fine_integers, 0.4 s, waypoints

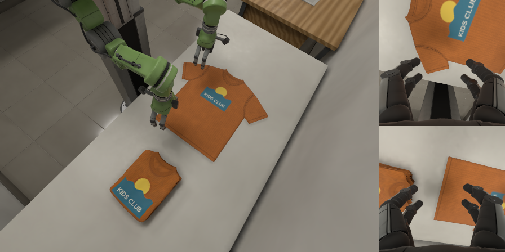R 382 -237 978, 0 0 -100, -25 97 0, 90, tips 18 -56 147, 18 51 147, -18 51 147, -18 -51 147. L 330 106 977, 0 -1 -100, 24 -97 1, 90, tips 18 55 147, 18 -51 147, -18 -51 147, -18 51 147. Base. Camera 600 -449 1622, -16 34 -93, 80 60 8
38246,-23742,97814,3887,-31131,9,9041,1842,-5557,14705,1842,5084,14703,-1842,5084,14703,-1842,-5086,14703,33045,10637,97740,31126,3846,12,8994,1842,5539,14697,1842,-5055,14687,-1842,-5055,14687,-1843,5057,14686,0,0,0

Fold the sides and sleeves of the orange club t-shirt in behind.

38127,-22257,95213,8160,-30339,18,6151,1842,-4227,14705,1842,3311,14704,-1842,3312,14704,-1842,-3313,14703,34766,14144,95166,30325,8130,-77,6082,1843,4211,14696,1842,-3288,14687,-1842,-3288,14687,-1842,3290,14686,7,-5,1
